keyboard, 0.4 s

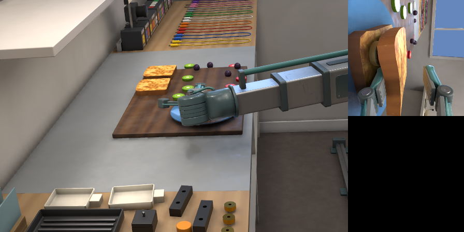R 21 601 1542, 11 24 96, 3 -97 24, 46. Base. Camera 1538, -4 39 92, 100 10 0

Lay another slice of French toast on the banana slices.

> w6 k14 j1 x1
